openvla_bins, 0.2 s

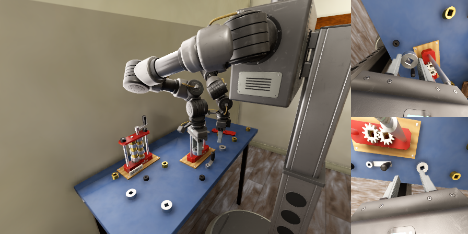R 251 118 902, 1 93 37, 35 -35 87, 52. L 101 155 760, 5 93 37, -33 -34 88, 42. Base. Camera 553, -5 -93 -37

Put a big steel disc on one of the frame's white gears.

157 124 157 128 174 142 121 145 106 151 127 91 115 73 128 128 128
